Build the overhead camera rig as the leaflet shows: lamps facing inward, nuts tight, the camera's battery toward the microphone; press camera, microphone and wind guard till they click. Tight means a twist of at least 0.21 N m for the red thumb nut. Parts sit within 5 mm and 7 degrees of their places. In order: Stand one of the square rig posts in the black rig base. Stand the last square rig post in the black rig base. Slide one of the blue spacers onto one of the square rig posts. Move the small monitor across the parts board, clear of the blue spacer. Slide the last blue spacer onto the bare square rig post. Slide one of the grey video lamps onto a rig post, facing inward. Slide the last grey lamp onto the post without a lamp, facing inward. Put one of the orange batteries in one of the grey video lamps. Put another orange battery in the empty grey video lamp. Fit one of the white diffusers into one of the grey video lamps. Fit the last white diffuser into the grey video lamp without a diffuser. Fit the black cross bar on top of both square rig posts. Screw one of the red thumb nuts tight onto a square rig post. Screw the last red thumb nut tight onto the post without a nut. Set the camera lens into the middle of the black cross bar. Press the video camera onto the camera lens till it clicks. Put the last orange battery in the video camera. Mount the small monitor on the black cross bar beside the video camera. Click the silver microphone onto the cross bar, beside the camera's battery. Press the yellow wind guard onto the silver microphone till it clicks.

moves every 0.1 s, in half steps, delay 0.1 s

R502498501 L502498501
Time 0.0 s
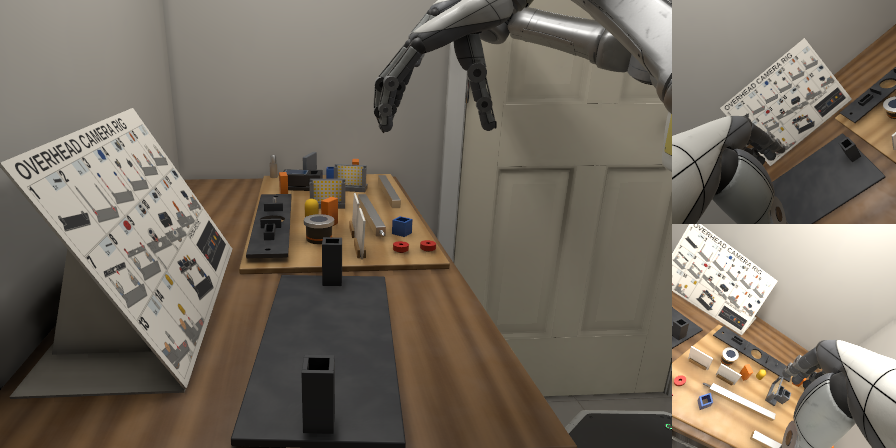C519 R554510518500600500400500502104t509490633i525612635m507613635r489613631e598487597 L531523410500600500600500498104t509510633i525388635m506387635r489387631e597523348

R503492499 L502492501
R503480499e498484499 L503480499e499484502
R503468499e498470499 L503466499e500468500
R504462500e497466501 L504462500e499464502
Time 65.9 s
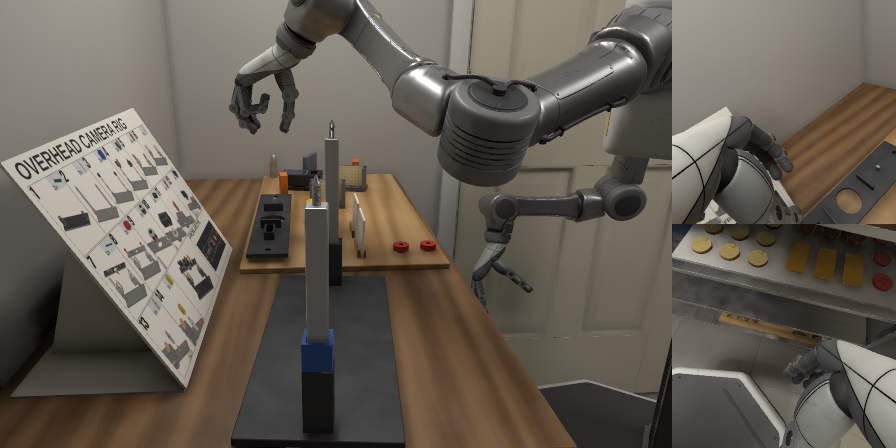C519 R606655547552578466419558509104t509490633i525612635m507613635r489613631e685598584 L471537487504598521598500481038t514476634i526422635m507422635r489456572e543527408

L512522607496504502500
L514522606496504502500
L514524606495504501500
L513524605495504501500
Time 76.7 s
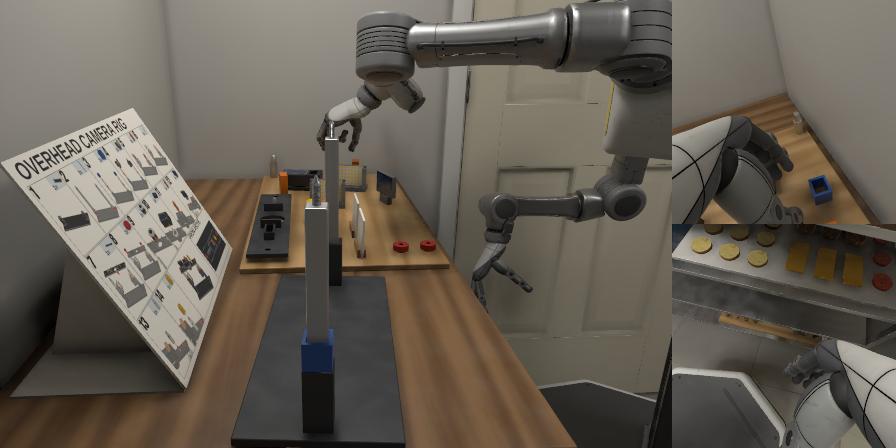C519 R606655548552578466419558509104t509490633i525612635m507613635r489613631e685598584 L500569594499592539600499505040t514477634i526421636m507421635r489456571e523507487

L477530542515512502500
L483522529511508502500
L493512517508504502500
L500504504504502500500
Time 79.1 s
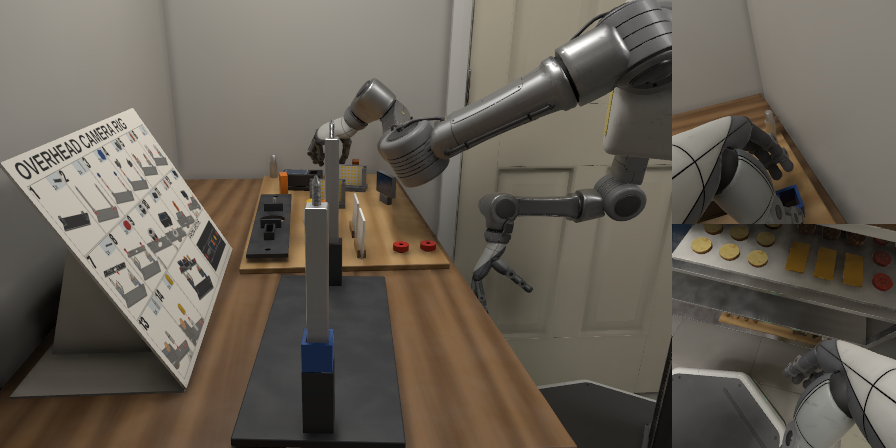C519 R606655548552578466419558509104t509490633i525612635m507613635r489613631e685598584 L496580602501588547600500498040t514477634i526421636m507421635r489456571e538551491

L503532499500500500500
L503520499
L503510499
hold
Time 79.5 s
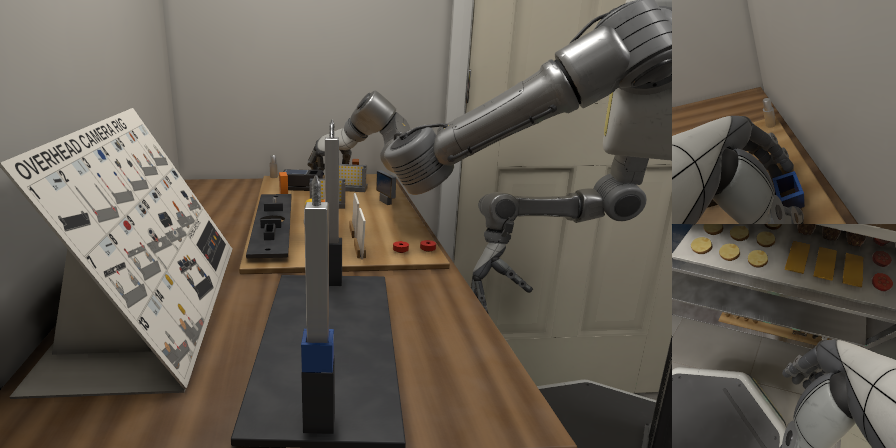C519 R606655548552578466419558509104t509490633i525612635m507613635r489613631e685598584 L496585602501588547600500498040t514477634i526421636m507421635r489456571e540554491

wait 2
Lt501496500i500504500m500503500
Lt501495500i500506500m500505500
Lt501495500i500506500m500505500
Lt501496500i500506500m500505500
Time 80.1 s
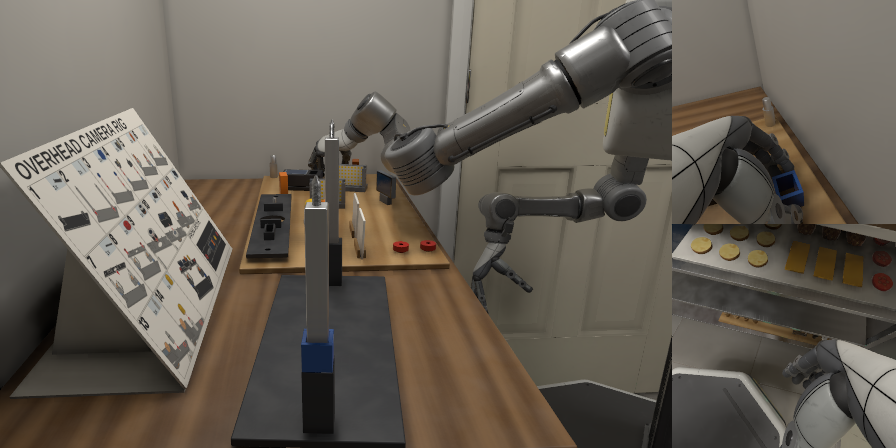C519 R606655548552578466419558509104t509490633i525612635m507613635r489613631e685598584 L496585602501588547600500498031t515473634i526426636m507425635r489456571e540554491

Lt501496500i500506500m500505500
Lt500499500i499503500m500505500
L501498498t500496499i499503499m500501499
Lt501487497i499506498m500504498r500500498
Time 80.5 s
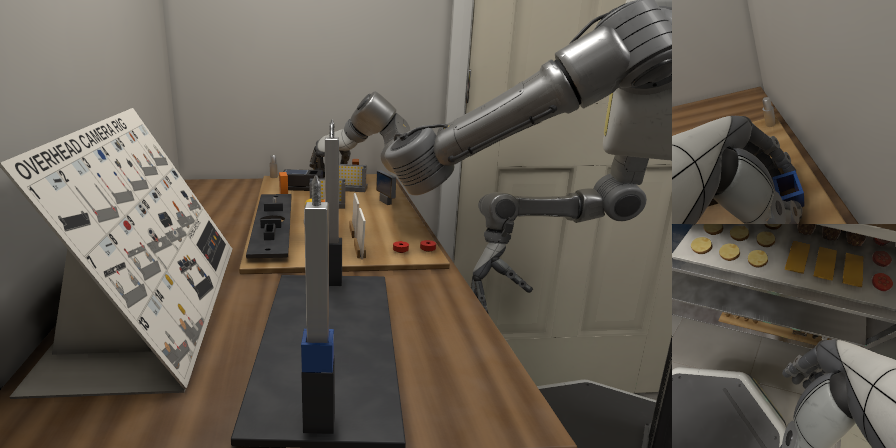C519 R606655548552578466419558509104t509490633i525612635m507613635r489613631e685598584 L496585602501588547600500498026t515472635i526430636m507429636r489456571e540554491

Lt502479494i499510497m500507497r500500497
Lt502478493i498511496m500509496r500500497
Lt502478493i498512496m499510496r500500497
Lt502479494r500500497
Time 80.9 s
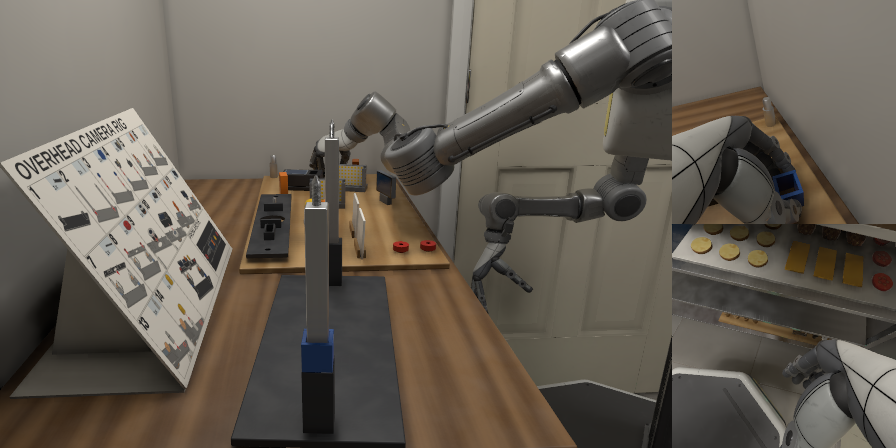C519 R606655548552578466419558509104t509490633i525612635m507613635r489613631e685598584 L496585602501588547600500498024t515469634i526430635m507429635r489456568e540554491

Lt502479494r500500497
Lt502479494r500499497
Lt502479494r500499497
L501490498t501479493r500499497
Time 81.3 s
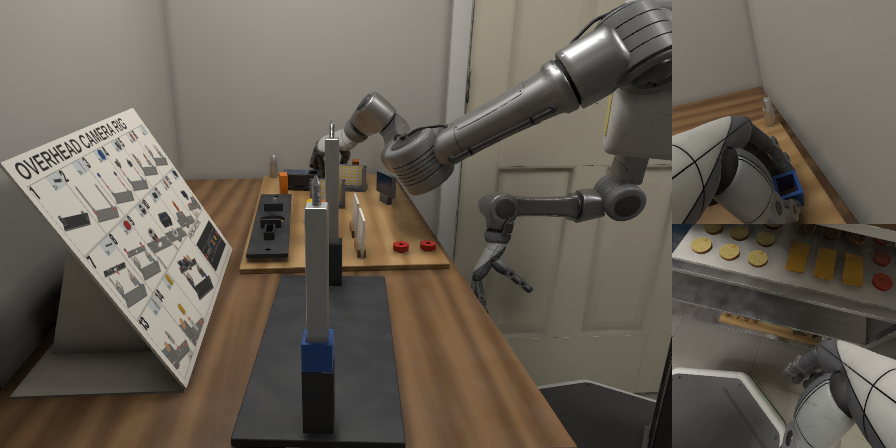C519 R606655548552578466419558509104t509490633i525612635m507613635r489613631e685598584 L496585602501588547600500498024t515470634i526430635m506430635r489456564e540554491

L501478498t501479493r500499497e492486502
L503464490t501479493e487482495
L503452476t501479494r500499498e483484481
L502444453t501479494r500499499e479486460
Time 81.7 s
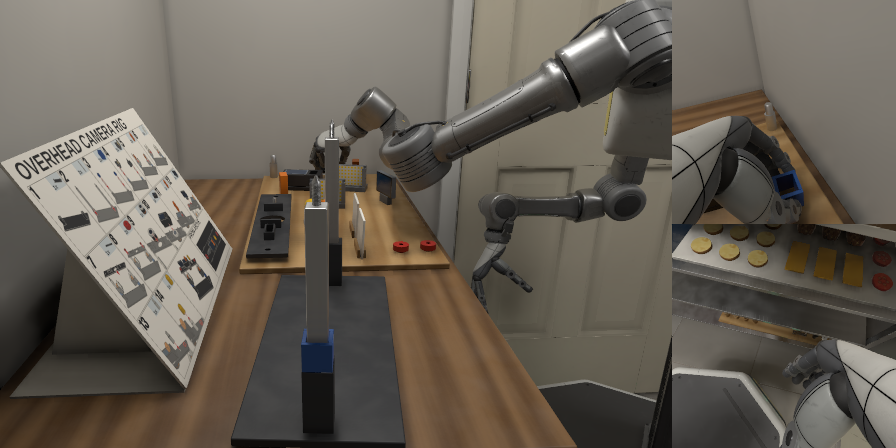C519 R606655548552578466419558508104t509490633i525612635m507613635r489613631e685598584 L496580600501588547600500498024t515470634i526430635m506430635r489454561e537551489

L502440429t501479494e477488440
L502442413t501479494i499512497e478488427
L502444406t501479493e481486422
L502446406t501479493e484484421
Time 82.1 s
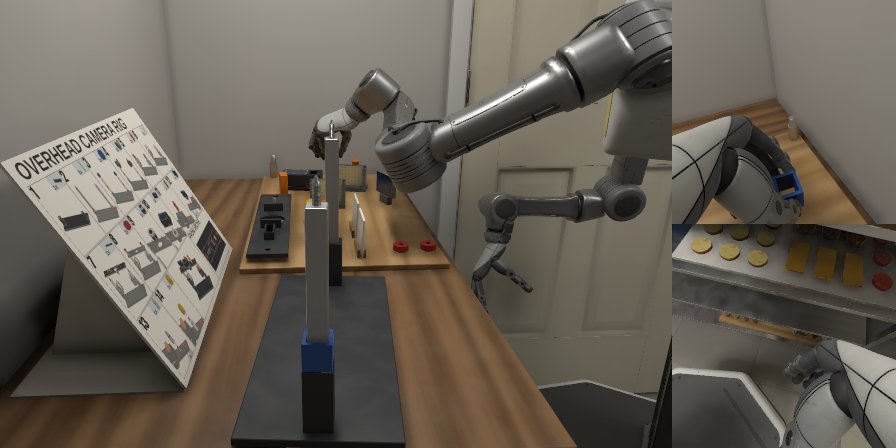C519 R606655548552578466419558509104t509490633i525612635m507613635r489613631e685598584 L497568585500588547600501499024t515470634i526430635m506430635r489454560e533548473

L501448408t501478494m500509497e487480420
L503448409t501479494e488476421
L504446407t501479494
L504446407t501479493
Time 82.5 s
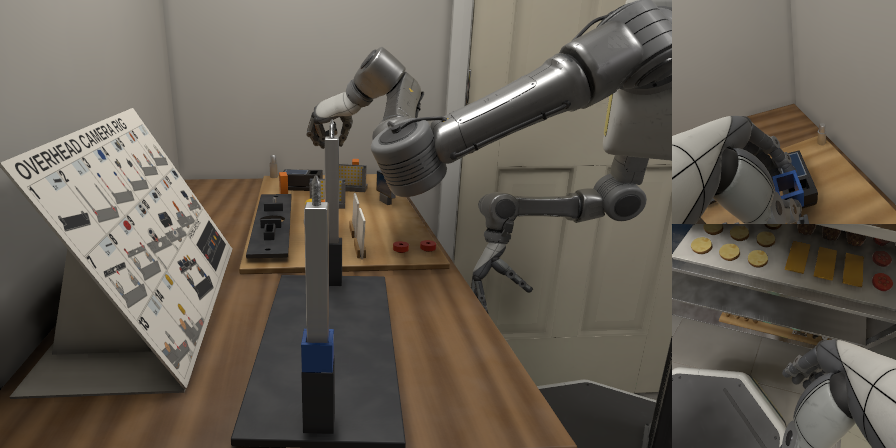C519 R606655548552578466419558509104t509490633i525612635m507613635r489613631e685598584 L497557565500588547600501499024t515470634i526430636m507429635r489454560e531544455

L504446407t501479493
L503446409t501479493
L503446409t501479493e506458415
L504448407t501479494e511456414
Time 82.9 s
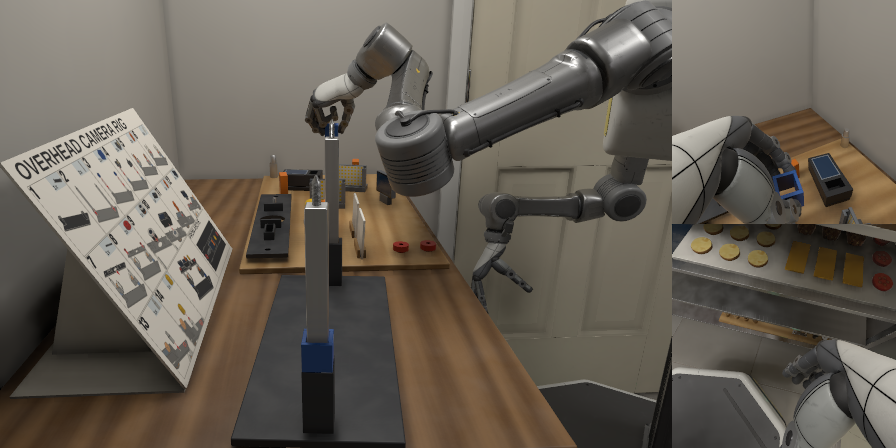C519 R606655547552578466419558509104t509490633i525612635m507613635r489613631e685598584 L497545544500588547600501498023t515470634i526430636m507429635r489454560e531537437

L502448406t501479494e518454411
L503452404t500479494
L504454403t501479494
L504460403t501479493
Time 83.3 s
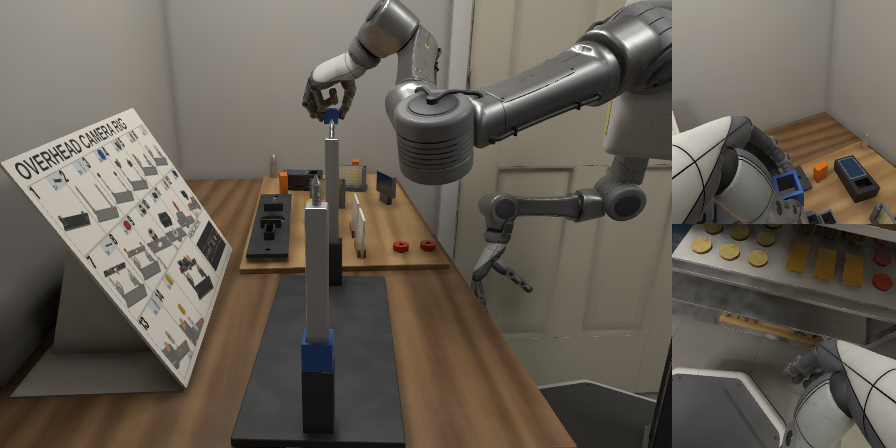C519 R606655547552578466419558509104t509490633i525612635m507613635r489613631e685598584 L497535523500588547600501498024t515470634i526430636m507430635r489454560e537527416

L502466402t501478493
L501470399t501478494
L504472398t500479494
L506476399t500479493
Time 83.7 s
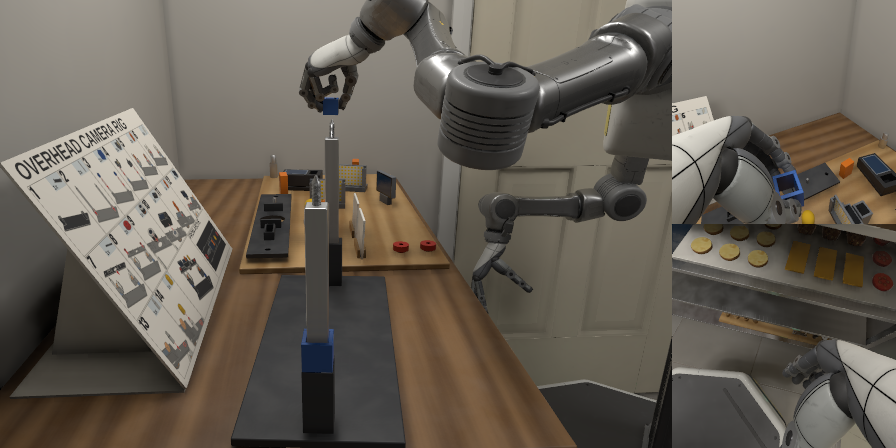C519 R606655547552578466419558509104t509490633i525612635m507613635r489613631e685598584 L498527499501588547600500498024t515470634i526430636m507429635r489454560e551517396

L504478398t500479493e569500438
L504478398500500500500t500479493
L501478399t500479493
L502478397t500479494
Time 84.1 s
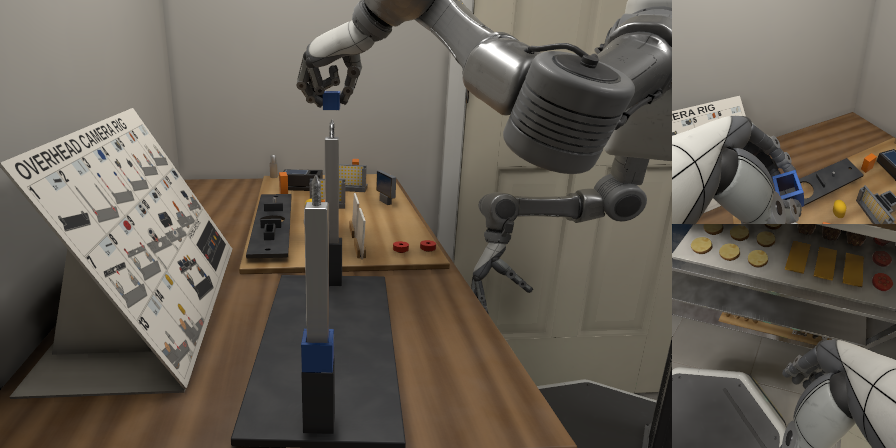C519 R606655548552578466419558509104t509490633i525612635m507613635r489613631e685598584 L498523479500588548600501498023t515470634i526430636m507429635r489454560e566521384

L504480398t500479494
L504480398t500479494
L502480397t500479494
L503484404t500478493
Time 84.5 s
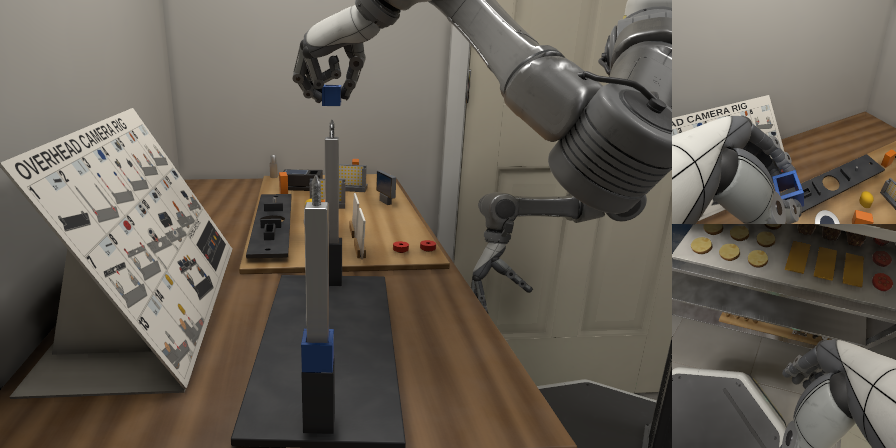C519 R606655547552578466419558509104t509490633i525612635m507613635r489613631e685598584 L499518456500588548600501498024t515470634i526430636m507430635r489454560e576528380

L504490414t500478493
L502502437t500478493
L502518462t500479494
L501520482t500479494
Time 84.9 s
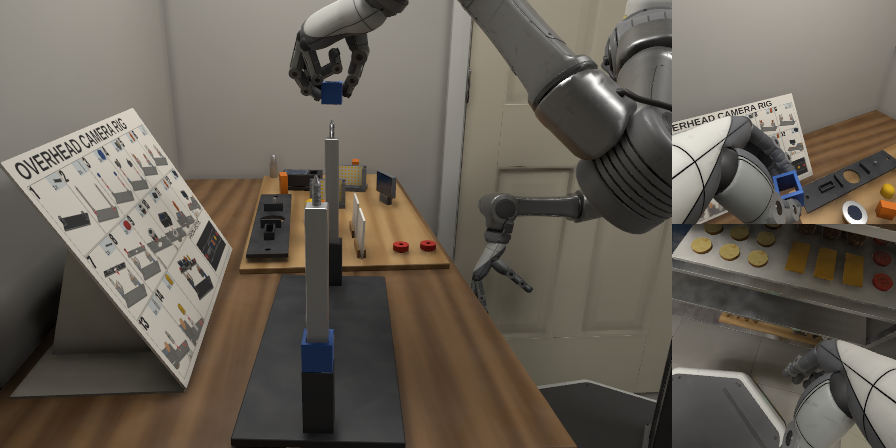C519 R606655547552578466419558509104t509490633i525612635m507613635r489613631e685598584 L499518439500588548600501498024t515470634i526430636m507430635r489454560e581533379

L501510494t500478493
Lt500478493
Lt500478493
Lt500479494
Lt500479494
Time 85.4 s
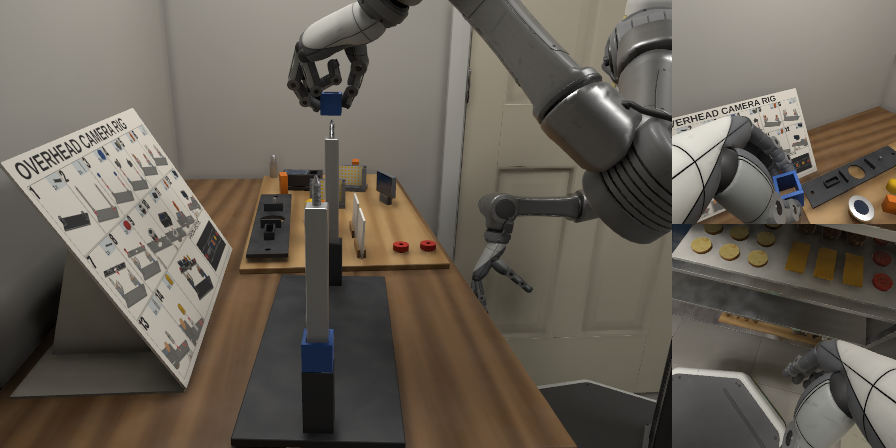C519 R606655547552578466419558509104t509490633i525612635m507613635r489613631e685598584 L499520438501588547600500498024t515470634i526430636m507430635r489454560e582534379

Lt500478493
L503496502499502502500t500478493
L505496503t500478493
L503498502500500500500t500479494
L504498500t500479494
Lt500478494
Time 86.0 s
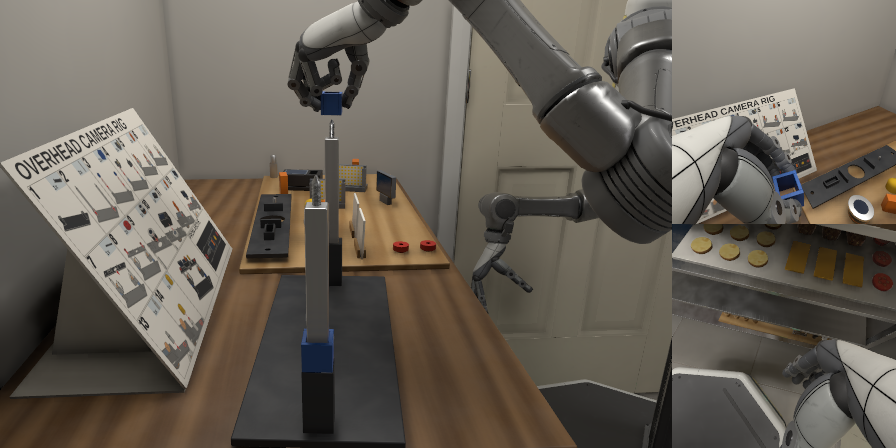C519 R606655547552578466419558509104t509490633i525612635m507613635r489613631e685598584 L499520439501588547600501497024t515470634i526430636m507430635r489454560e582534379

L503500499t500478493
L502516501500496500500t500478493
L503534502501494498500t500479493
L503534502501496498500t500479493
L503522502500496500500t500479493
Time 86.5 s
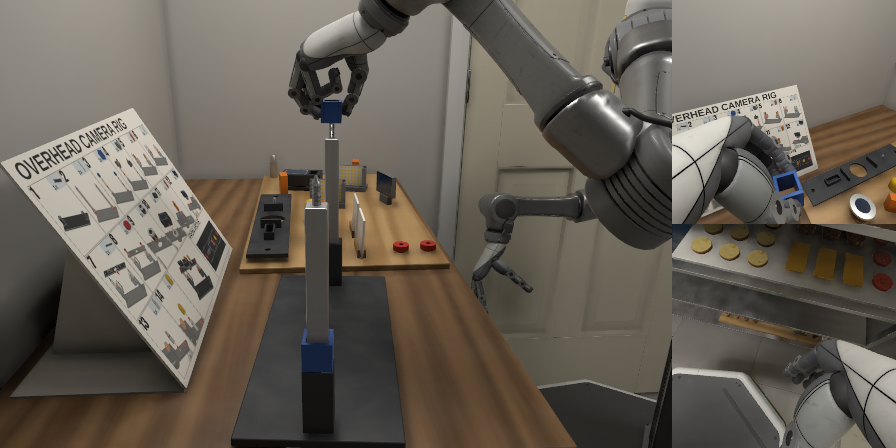C519 R606655547552578466419558509104t509490633i525612635m507613635r489613631e685598584 L499525439500588548600500500023t515470634i526430636m507429635r489454560e584537379

L504510500t500479493
Lt500479494
Lt500479494
Lt500479494
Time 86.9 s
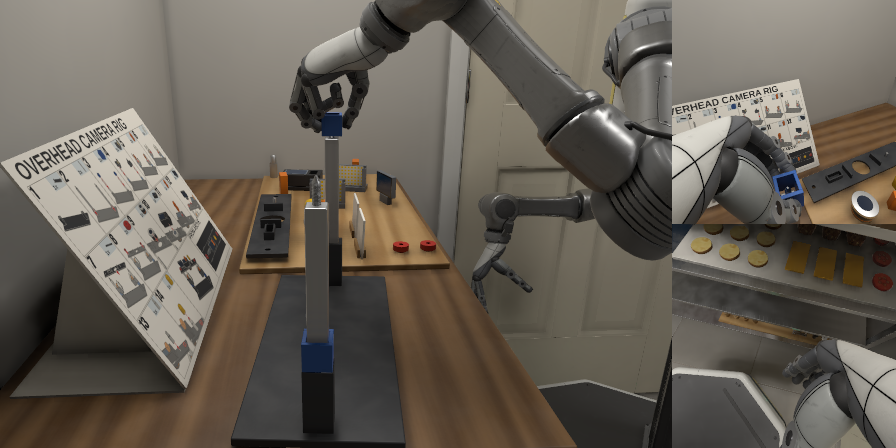C519 R606655547552578466419558509104t509490633i525612635m507613635r489613631e685598584 L499527439499588547600500502024t515470634i526430636m507430635r489454560e585538379

L502498501t500478493
L502500501t500478493
L502502501t500478493
L504504500t500479493
L504506500t500479493
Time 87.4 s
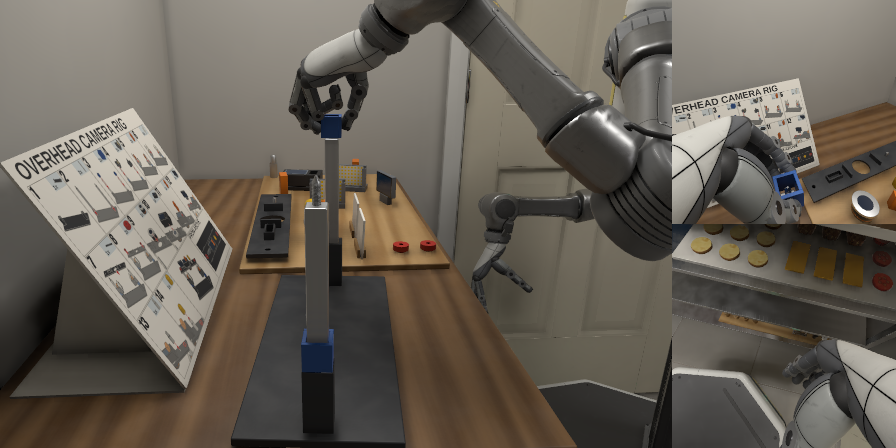C519 R606655547552578466419558509104t509490633i525612635m507613635r489613631e685598584 L499528439500588547600500502024t515470634i526430636m507430635r489454560e585539379

L502508501t500479493
L502508501t500479494
Lt500479494
L504500500t500479494
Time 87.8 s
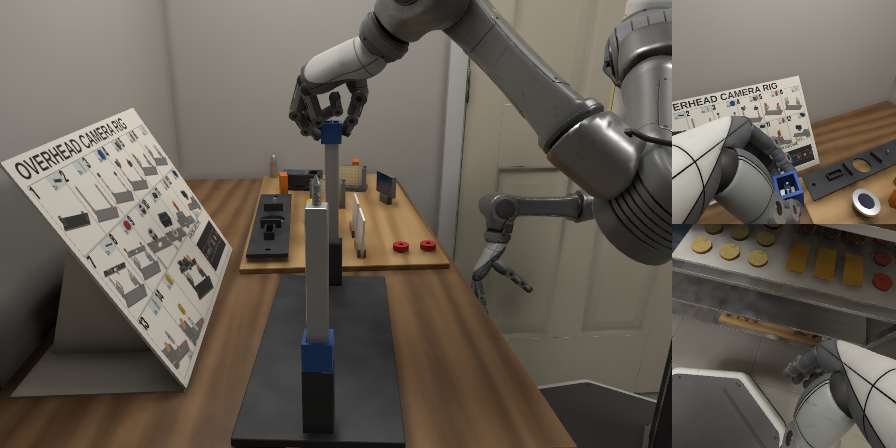C519 R606655547552578466419558509104t509490633i525612635m507613635r489613631e685598584 L499530439500588547600500502024t515470634i526430636m507430635r489454560e586540379

Lt500479493
Lt500478493
L502500501t502478493m500510496
L502512501t502479493
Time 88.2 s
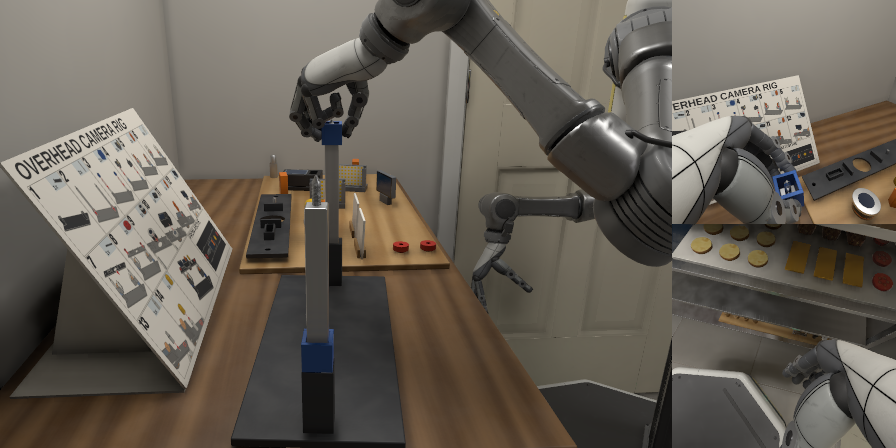C519 R606655547552578466419558509104t509490633i525612635m507613635r489613631e685598584 L499531439499588547600500502023t515470634i526430636m507430635r489454560e586540379

L502526501t502479493
L504544500498498499500t502479493
L504558500t502479493
L503570499499500502500t502479493
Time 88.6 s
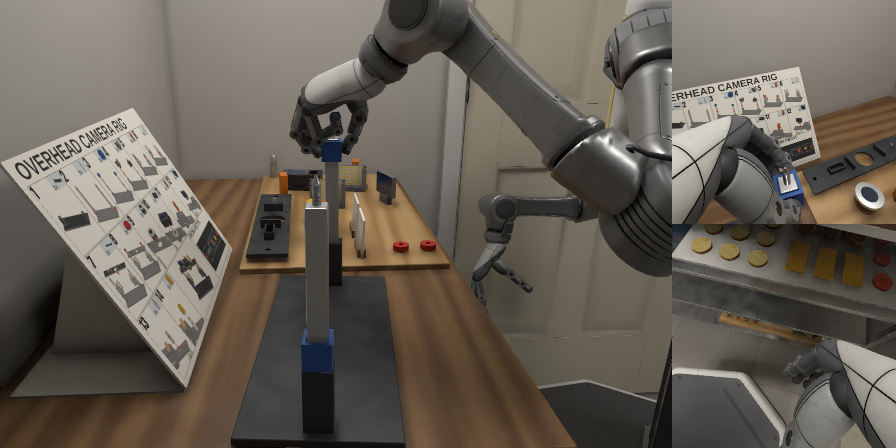C519 R606655547552578466419558509104t509490633i525612635m507613635r489613631e685598584 L499540439500588547600499502023t515470634i527430636m508430635r489454560e590546380

L503578499t502479494
L503580499t502479494
L503576499t502479494
L504564500t502478493
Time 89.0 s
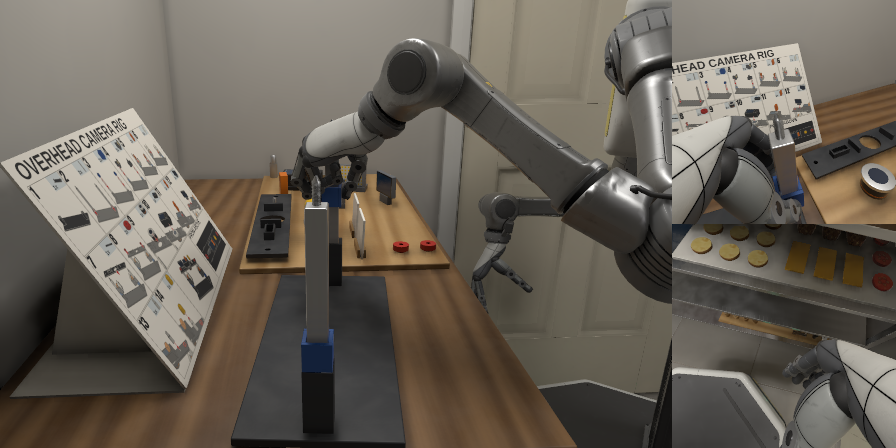C519 R606655547552578466419558509104t509490633i525612635m507613635r489613631e685598584 L499558438499588547600500502024t515470634i527431636m508430635r489454560e597555383

L504552500t502478493
L503538499t502478493
L502526501t502478493
L504514500t502478493
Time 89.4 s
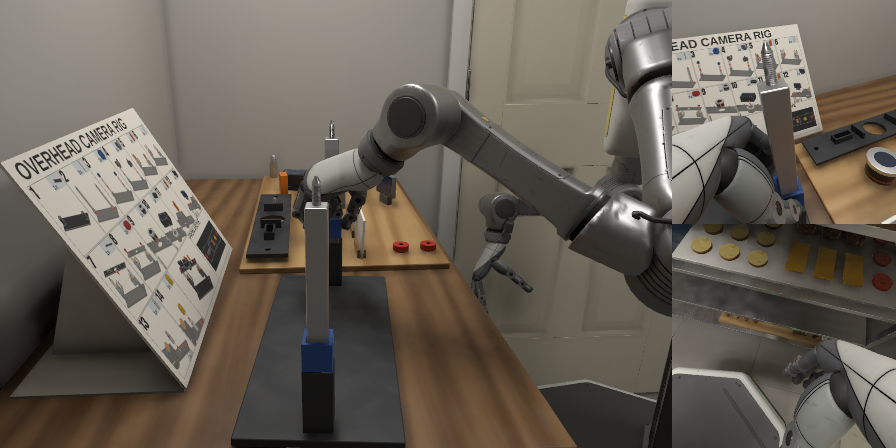C519 R606655548552578466419558509104t509490633i525612635m507613635r489613631e685598584 L499567439499588547600500502023t515470634i527431636m508430635r489454560e600560386

L503502499t502478493
Lt502478493
Lt502478493
Lt502478493
L502502501t502478493
L502506501t502478493
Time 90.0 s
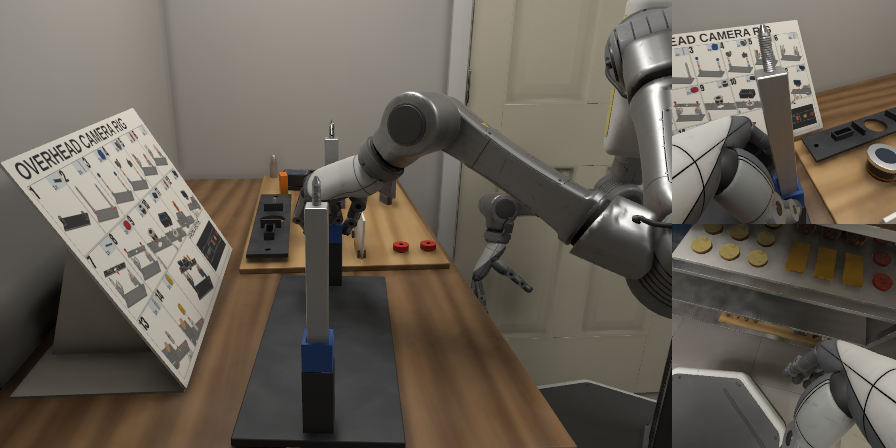C519 R606655547552578466419558509104t509490633i525612635m507613635r489613631e685598584 L499568439499588547600500502023t515470634i527431636m508430635r489454560e601560386

L503508499t502478493
L503512499t502478494
L502498501500500500500t502479494
Lt502479494
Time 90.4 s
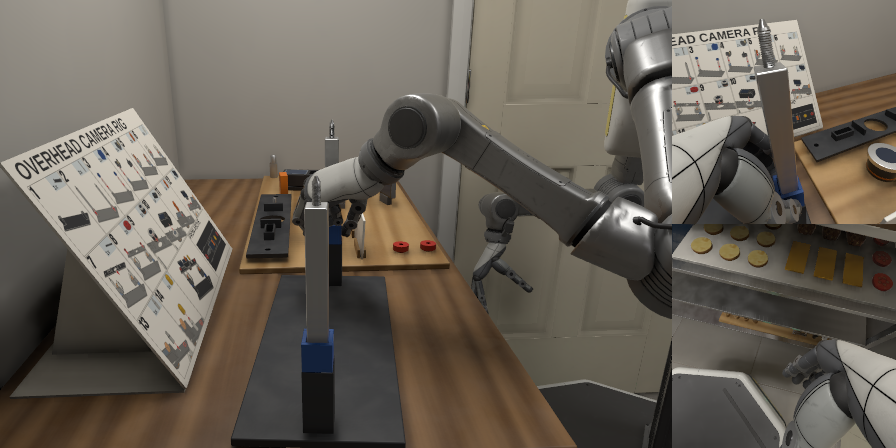C519 R606655548552578466419558509104t509490633i525612635m507613635r489613631e685598584 L499569439499588547600501502023t515470634i527430636m508430635r489454560e601560386

Lt502478493
Lt502478494
Lt502478494
Lt502478494
Lt502480494i498510497m499509497
L504498500t501491498i499505499m499504499
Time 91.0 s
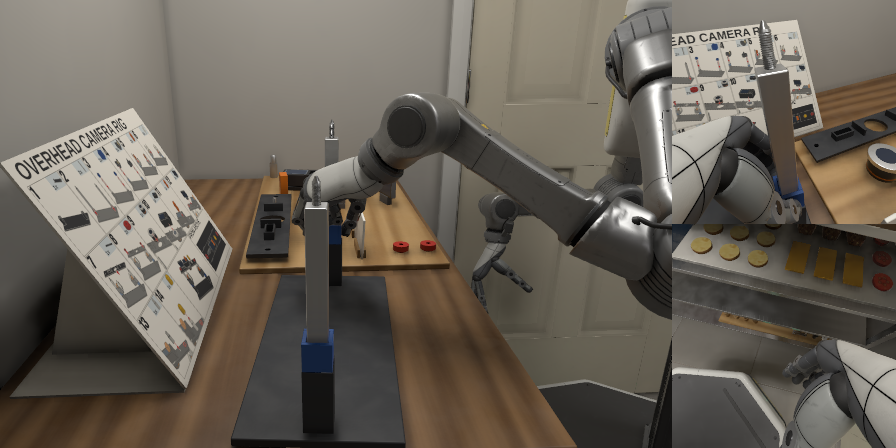C519 R606655547552578466419558509104t509490633i525612635m507613635r489613631e685598584 L499569439499588547600500502024t515470634i527430636m507429635r489454560e601560386

Lt500501500i501500500m501500500
L503498499i500499500m501500500
L503496499m500499500
L503482495t500500499i499499500
L504462486t500501500i500498500m500498500
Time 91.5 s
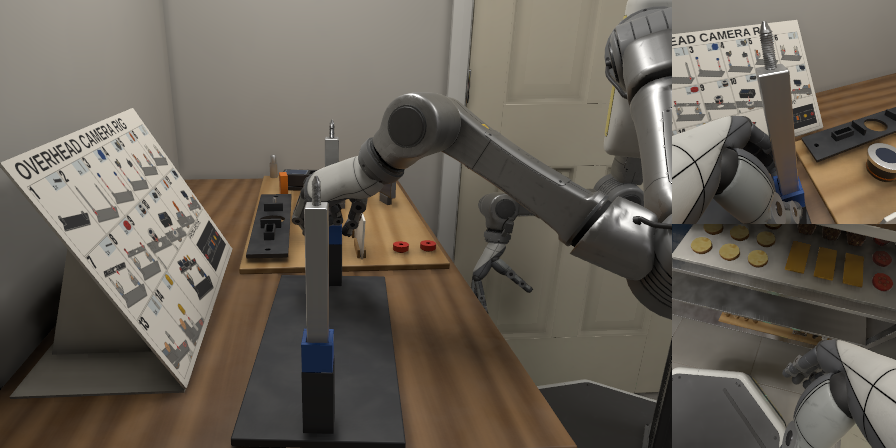C519 R606655547552578466419558509104t509490633i525612635m507613635r489613631e685598584 L499567438499588547600500502028t515472634i527429636m508428636r489454560e601560385

L503438483t499505500i500494500m500495500r500501502
L503418488t499508500i500491500m500492500r500501505
L501402494t498510500i499489500m499490500r500503507
L501394498t498510500i499489500m499489500r500502507
